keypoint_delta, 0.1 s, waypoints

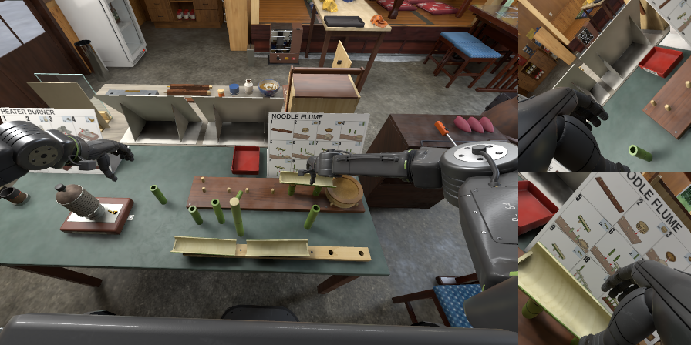R 197 625 463, 2 100 -1, 2 1 100, 59, tips 13 6 105, 18 77 105, 3 77 105, -11 78 102, -23 73 92. L -375 436 348, 0 100 -1, -20 0 -98, 58, tips 12 -4 105, 18 -74 105, 3 -75 105, -11 -75 102, -23 -76 91. Base. Camera 768, 0 80 60, 100 0 0

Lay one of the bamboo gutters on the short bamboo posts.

R530460470500500484500500516t500490500i500506500m500506500r500505500l500508497 L490560529511501505489499499t500500500i500500500m500500500r500500500l500499500 B500500500
